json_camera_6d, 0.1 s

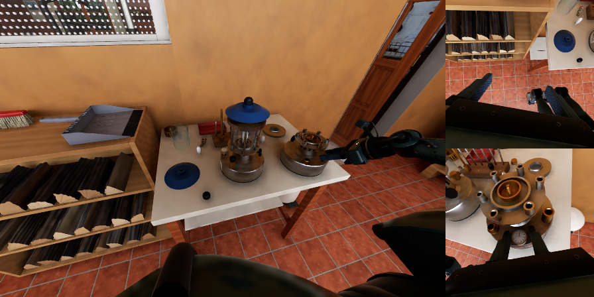R 410 25 586, -44 18 88, 79 -39 48, 38. L -437 81 212, 1 42 91, 100 2 -2, 110. Base. Camera 490, 0 -77 -64
{"right": {"position": [0.410, 0.025, 0.586], "rotation": [-0.433, -0.901, -0.029, 0.786, -0.394, 0.476], "gripper": 0.038}, "left": {"position": [-0.437, 0.081, 0.212], "rotation": [0.027, -0.905, 0.424, 1.000, 0.019, -0.023], "gripper": 0.110}, "base": [0.000, 0.000, 0.000]}

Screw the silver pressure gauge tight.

{"right": {"position": [0.409, 0.025, 0.586], "rotation": [-0.589, -0.791, -0.167, 0.545, -0.541, 0.641], "gripper": 0.038}, "left": {"position": [-0.437, 0.081, 0.212], "rotation": [0.027, -0.905, 0.424, 1.000, 0.019, -0.022], "gripper": 0.110}, "base": [0.000, 0.000, 0.000]}
